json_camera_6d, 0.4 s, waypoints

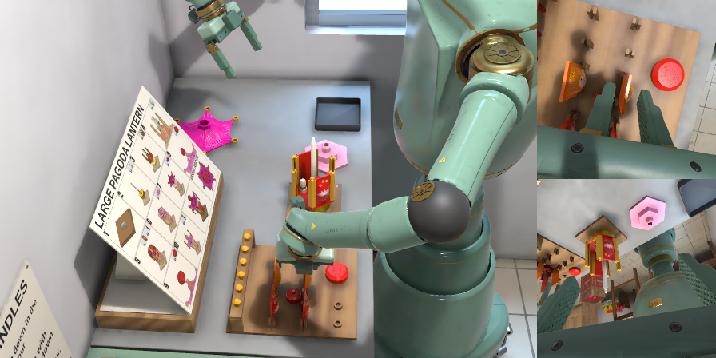R -58 -280 1612, 51 76 40, 48 -64 60, 110. L 78 175 1429, 7 39 92, 100 4 -9, 26. Base. Camera 1220, -5 -71 -70
{"right": {"position": [-0.058, -0.280, 1.612], "rotation": [-0.712, 0.111, 0.693, 0.481, -0.642, 0.597], "gripper": 0.110}, "left": {"position": [0.078, 0.175, 1.429], "rotation": [0.071, -0.920, 0.386, 0.995, 0.039, -0.091], "gripper": 0.026}, "base": [0.000, 0.000, 0.000]}

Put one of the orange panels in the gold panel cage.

{"right": {"position": [-0.058, -0.280, 1.613], "rotation": [-0.712, 0.111, 0.694, 0.482, -0.642, 0.597], "gripper": 0.110}, "left": {"position": [0.078, 0.176, 1.431], "rotation": [0.075, -0.917, 0.391, 0.995, 0.044, -0.088], "gripper": 0.000}, "base": [0.000, 0.000, 0.000]}
